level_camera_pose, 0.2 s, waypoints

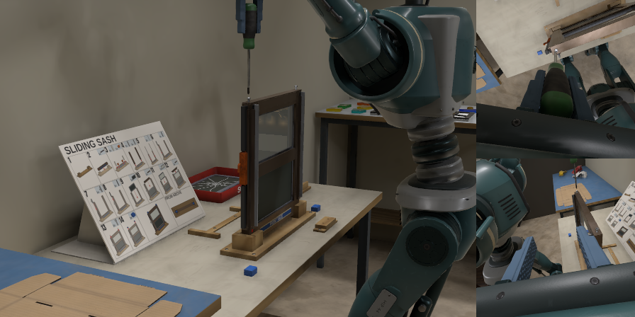R 303 75 1844, -43 22 -87, -90 1 45, 56. L 25 25 1503, -1 100 -1, 87 1 49, 29. Base. Camera 558, 0 21 98, 100 0 0
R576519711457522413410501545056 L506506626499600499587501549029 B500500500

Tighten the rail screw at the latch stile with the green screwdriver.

L506506626500600500550501586000
